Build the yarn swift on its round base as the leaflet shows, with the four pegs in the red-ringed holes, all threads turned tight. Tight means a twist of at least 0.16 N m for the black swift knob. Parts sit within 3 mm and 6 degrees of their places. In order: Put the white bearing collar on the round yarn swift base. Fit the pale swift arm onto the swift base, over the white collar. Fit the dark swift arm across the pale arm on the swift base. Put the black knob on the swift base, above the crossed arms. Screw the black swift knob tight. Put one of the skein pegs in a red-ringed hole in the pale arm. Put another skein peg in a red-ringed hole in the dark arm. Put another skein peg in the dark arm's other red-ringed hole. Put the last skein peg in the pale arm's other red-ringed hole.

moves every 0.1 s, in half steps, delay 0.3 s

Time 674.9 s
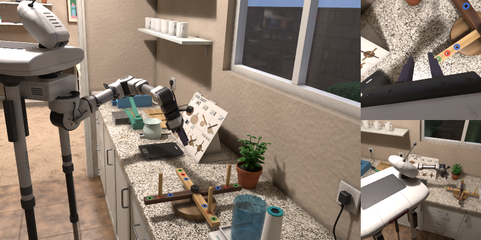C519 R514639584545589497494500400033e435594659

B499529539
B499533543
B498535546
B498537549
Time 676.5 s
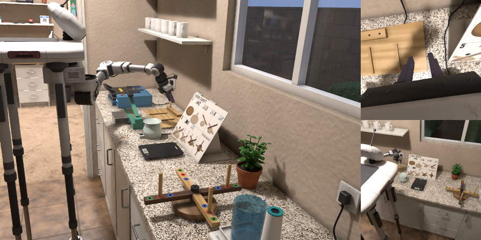C519 R487639758539589523551500414033e380595776

B499529538
B499525534
B500521529
B500517523
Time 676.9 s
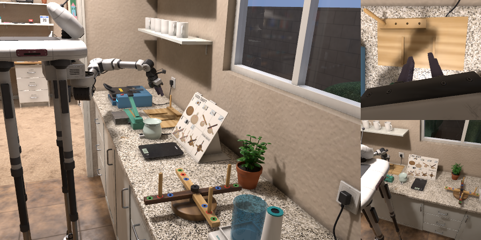C519 R468639793536589528561500421033e359595797

B500513517
B500509511
B500504505
hold
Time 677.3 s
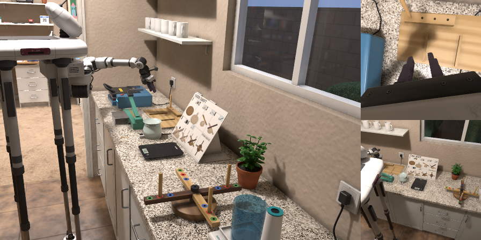C519 R455639811534589530567500426033e347595807

hold
R512502508
R526506523
R546510536
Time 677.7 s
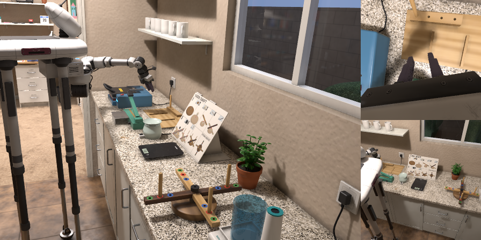C519 R453639813533589531568500426033e345595808

R562514548
R572516557
R576516562501502498500
R576516562
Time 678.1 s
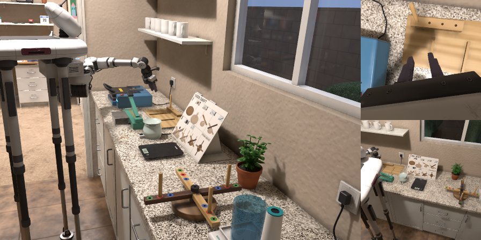C519 R462641820533589531568500426033e354596809

R577516560
R569516555
R558516547
R542516534
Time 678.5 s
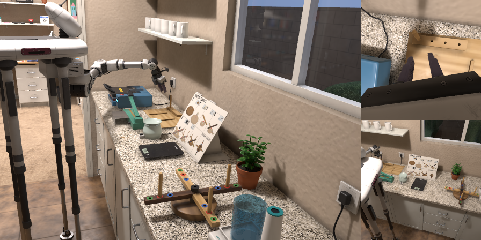C519 R479645834533589530567500426033e370600809

R529516522
R514510512
hold
hold
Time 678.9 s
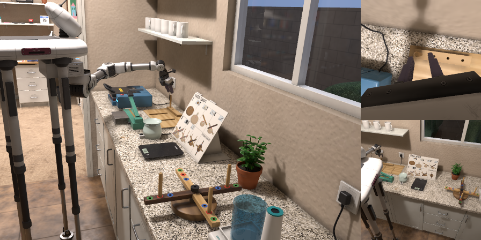C519 R489649841533589530567500426033e381603806

hold
hold
R499514504
R499528512
R498544518
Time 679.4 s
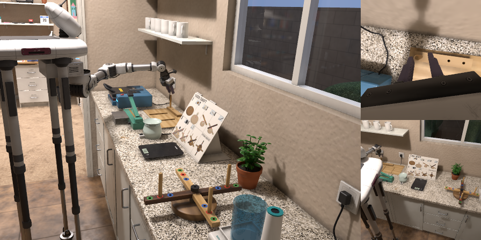C519 R489649842533589531567500426033e381604806

R498554518
R498554513
R499548509
R499540504
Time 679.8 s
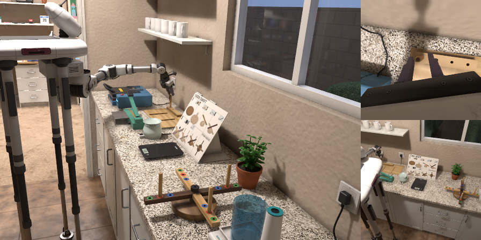C519 R489657845533589530567500426033e381608807

R500532500
R499518497
R500506500
hold
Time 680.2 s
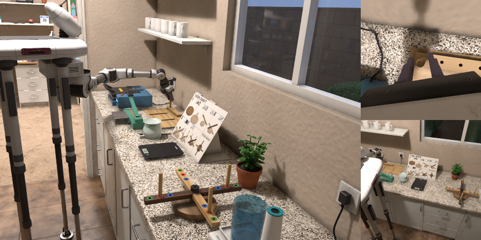C519 R489666846533589530567500426033e381613807

R500500500500500500467
hold
hold
hold
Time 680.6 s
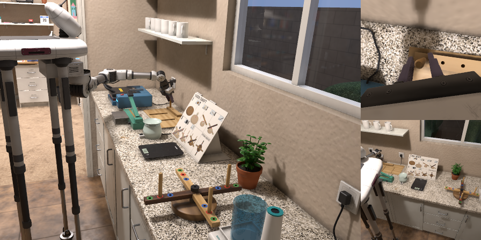C519 R489668846533589530567500426033e381613807

hold
hold
hold
hold
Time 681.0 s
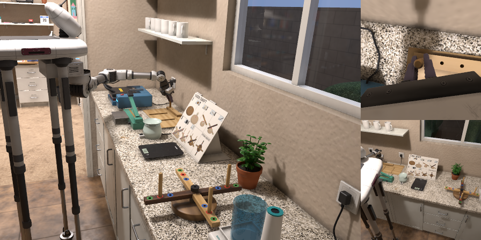C519 R489668846534589530567500426014e381613807

hold
hold
R499500502
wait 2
R499484502
R499464502
R500444500
R499432494
R488424475500502500500
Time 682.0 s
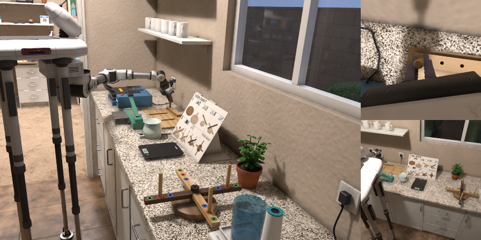C519 R488666846534589530567500426014e381611807

R473426455
R459444433500504500500
R450464417499506502500
R446480409499506502500
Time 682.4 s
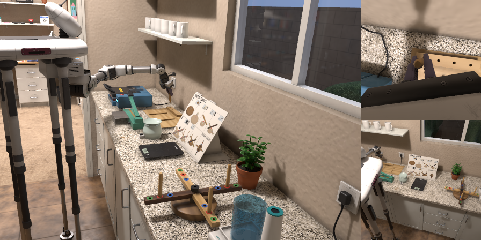C519 R487651843534589531567500425014e377603807

R445486407499506502500
R445486407499506502500
R445488407
R448488410497504501500e457488499
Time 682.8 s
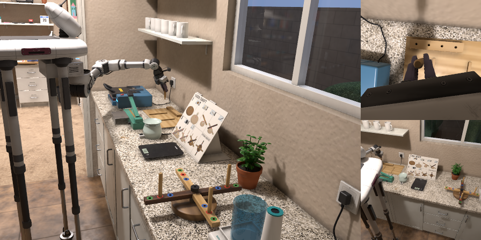C519 R476643825535589530564501423014e364597809

R452488418497506501500e464494499
R463492438
R476496457499502502500
R489500478499502502500
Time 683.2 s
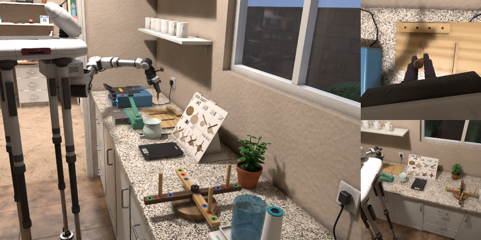C519 R464639806536589528561500421014e355594809

hold
R500500500
hold
hold
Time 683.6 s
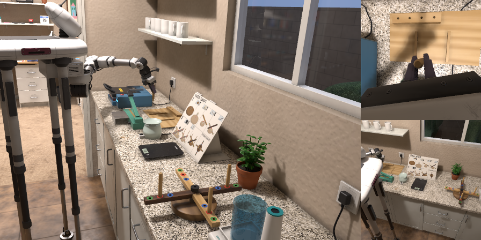C519 R460639798536589527559501420014e353593808

B500498497
B500494492
B500489486
B500485480
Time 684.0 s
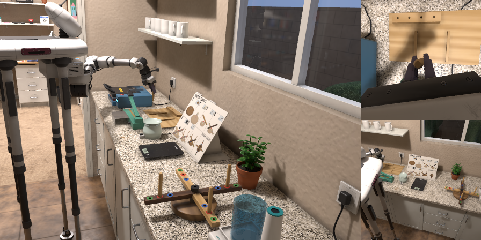C519 R460639797536589527559500419014e353593808

B499481474
B499476469
B499472464
B499469460
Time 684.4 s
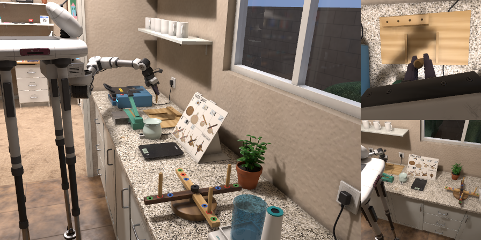C519 R470639783538589525554500416014e363593800

B499467456
B499464452
B498462449
B498459446
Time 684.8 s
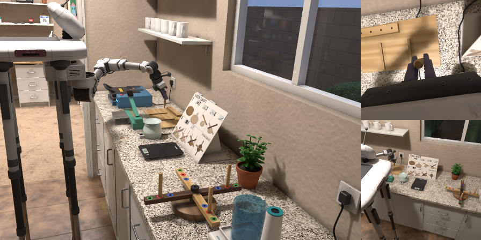C519 R486639751540589520544500410014e383593780

B498458444
B498457443
B497457442
B497456442
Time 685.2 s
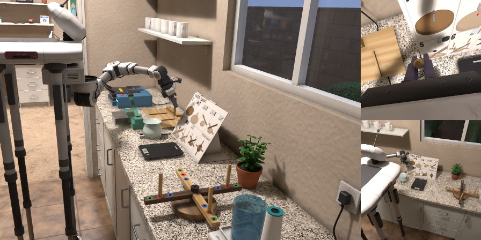C519 R503639706543589513529500404014e406593751

B498457443
B498458444
B498459446
B498461448
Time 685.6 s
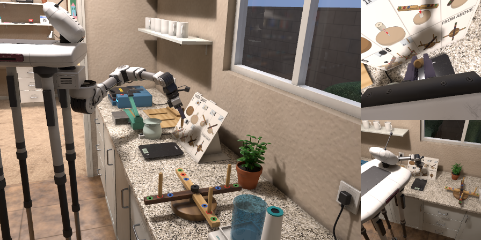C519 R512639654545589506512500401014e424593716

B498463451
B499466454
B499469459
B499472463
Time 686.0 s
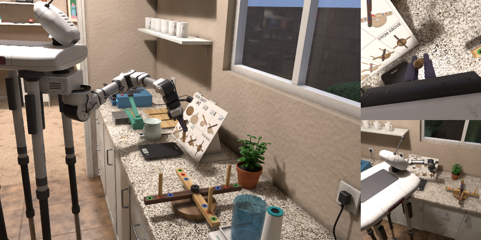C519 R512639606545589499496501400014e436593681

B499475468
B500479473
B500484478
B500488484
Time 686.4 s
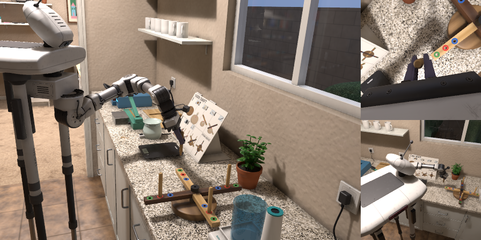C519 R508639572545589493484501401014e440593655

B500493490
B500497495
hold
hold
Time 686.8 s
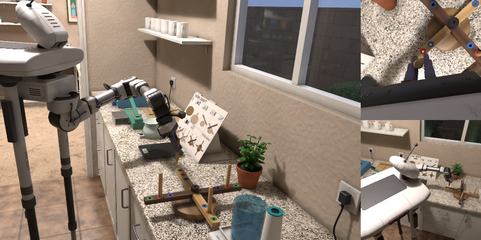C519 R505639557544589491479501402014e442593644

hold
hold
R502518501500498500500
R507536504
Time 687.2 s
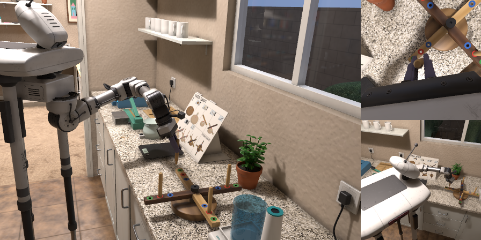C519 R505639556544589491479500402014e442593643

R507544504500498500500
R505540503
R502524500500498500500
R500508500
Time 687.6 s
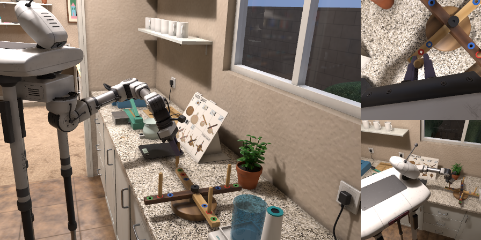C519 R506645557544589491480500402014e442596644

hold
hold
R515500500
R527500500
R528502497
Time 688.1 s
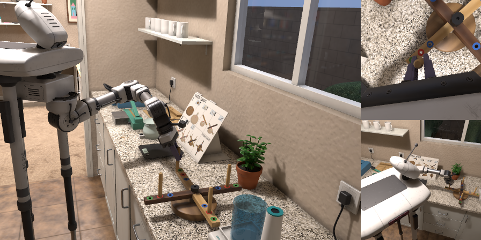C519 R506648557544589492481500402014e443597644

R522502499
R515502500
R508504500
R504508499
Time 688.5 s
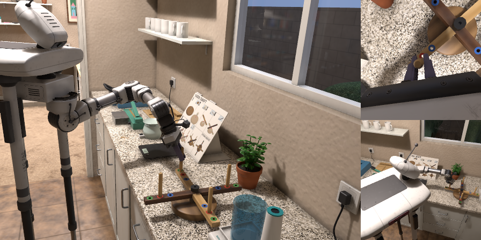C519 R511648557544589492481500402014e445598642

R502510500
R500514500
R498516500
R500518500
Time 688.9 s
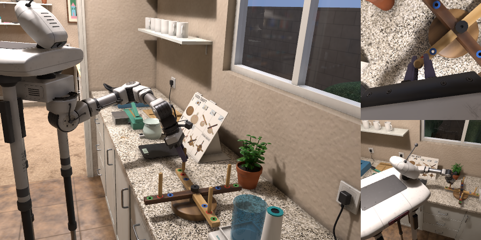C519 R513650557544589492481500402014e445599641

R500518500
R500512500
hold
hold
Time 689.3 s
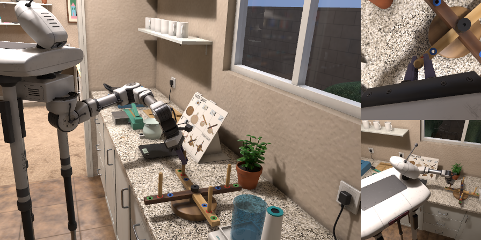C519 R513653557544589492481500402014e445600642

R500508502498500499500
R499514502493500498500
R499516502491500498500
R499516502493500498500
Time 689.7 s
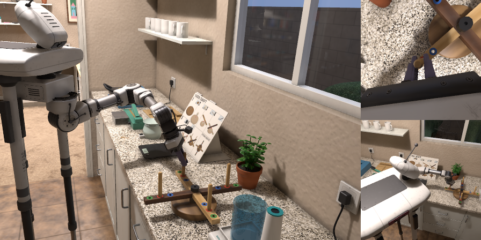C519 R512654557544589491481500402014e445601642

R500512502
R500506500498500500500
hold
hold
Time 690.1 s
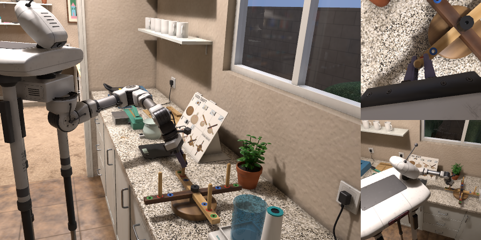C519 R512657557546588487481496402014e443604645

R502498500502500501500
R501494498507500502500
R501490498507500502500
R501488498507500502519
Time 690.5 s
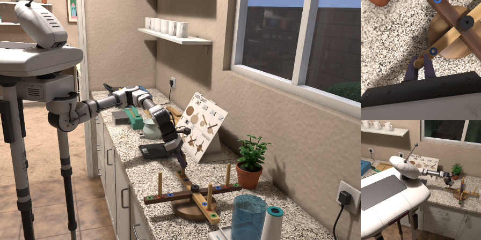C519 R512656557546588487481496402014e444604645

R501492498
hold
R500500500
hold
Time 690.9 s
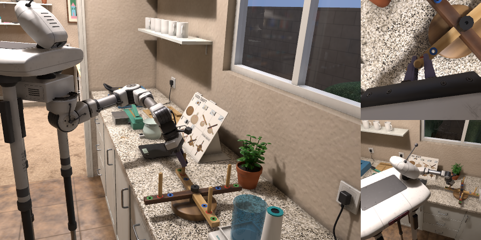C519 R512655557544589491481500402014e445601642

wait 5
R500500498
hold
hold
hold
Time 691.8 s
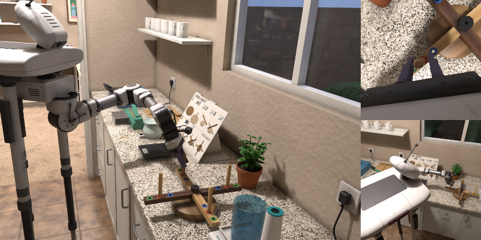C519 R512655557545589491481500402033e445601642

R498484500
R496464501
R494438501
R494416500500500500540
R496400499500500500540
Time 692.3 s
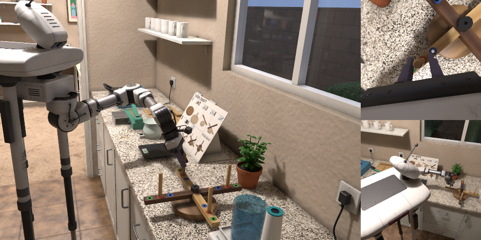C519 R512652557545589491481500402033e445599642

R498394500500500502540
R500394500500500500540
R503396497500500500540
R505398497500500500540e507476478
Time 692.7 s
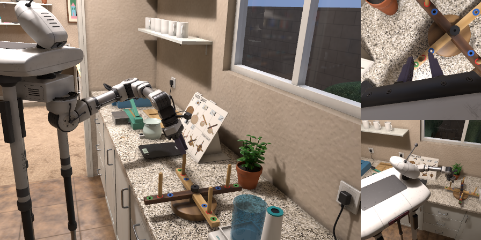C519 R511633557545589491481500402047e443590640

R505406497500502500527e515492476
R504430499e510490481
R504454499e502482485
R502478500e502490491
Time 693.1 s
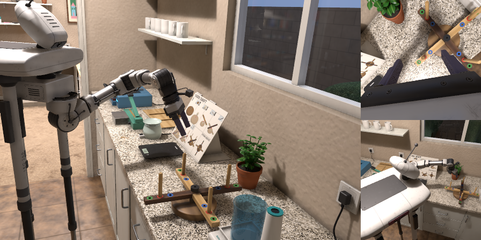C519 R512611556544589491481500402104e444583636

R500494500
hold
hold
hold
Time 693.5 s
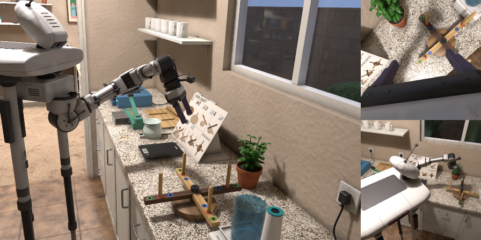C519 R512602556544589491480500402110e444581634

hold
hold
hold
hold
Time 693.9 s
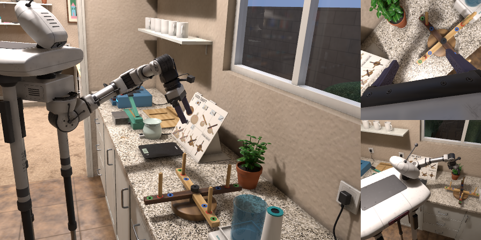C519 R512602557544589491480500402110e444582634

hold
hold
hold
hold
